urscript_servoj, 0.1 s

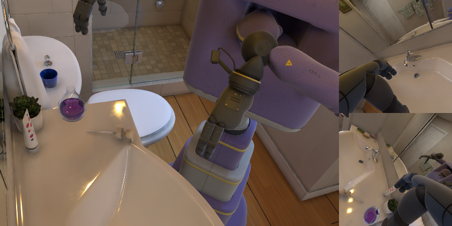R joints 19 138 -43 138 85 -15 39, 305 -441 351, 0 0 -100, 100 0 0, 83, tips 17 -11 104, 26 92 107, 7 92 107. L joints 82 10 -79 99 45 -97 82, 477 -22 322, 0 0 -100, -100 0 0, 83, tips 17 11 104, 26 -92 107, 7 -92 107. Torso joints 536. Camera 969 12 858, -67 -19 -72, -42 89 15
servoj([0.3392, 2.4046, -0.7429, 2.4054, 1.4855, -0.2573, 0.6862]) # right
rq_move(0) # right
set_thumb([0.017, -0.011, 0.104]) # right
set_index([0.026, 0.092, 0.107]) # right
set_middle([0.007, 0.092, 0.107]) # right
servoj([1.4245, 0.1671, -1.3752, 1.7236, 0.7836, -1.6960, 1.4237]) # left
rq_move(0) # left
set_thumb([0.017, 0.011, 0.104]) # left
set_index([0.026, -0.092, 0.107]) # left
set_middle([0.007, -0.092, 0.107]) # left
set_torso([0.536])

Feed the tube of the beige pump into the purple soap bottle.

servoj([0.3397, 2.4042, -0.7454, 2.4059, 1.4861, -0.2565, 0.6845]) # right
set_thumb([0.017, -0.010, 0.104]) # right
set_index([0.026, 0.091, 0.107]) # right
set_middle([0.007, 0.091, 0.107]) # right
servoj([1.4241, 0.1666, -1.3756, 1.7246, 0.7841, -1.6977, 1.4244]) # left
